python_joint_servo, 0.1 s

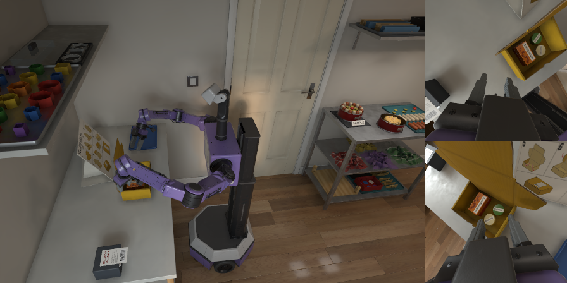R joints 79 45 123 101 -63 -96 40, 564 -104 980, 33 50 -80, 71 -69 -14, 52. L joints 124 50 70 85 -33 -96 20, 581 240 1003, 21 -28 -94, -67 -74 7, 41. Torso joints 613. Base. Camera 286 1229 2019, -12 -79 -60, -99 12 4
right.servo_j([1.376, 0.777, 2.150, 1.767, -1.096, -1.667, 0.696])
right.gripper.move(0.052)
left.servo_j([2.170, 0.879, 1.221, 1.488, -0.581, -1.674, 0.350])
left.gripper.move(0.041)
torso.move(0.613)
base.move(0.000, 0.000, 0.000)

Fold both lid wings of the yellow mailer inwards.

right.servo_j([1.336, 0.925, 2.260, 1.595, -0.755, -1.501, -0.063])
right.gripper.move(0.049)
left.servo_j([2.062, 0.758, 1.325, 1.232, -0.459, -1.770, -0.010])
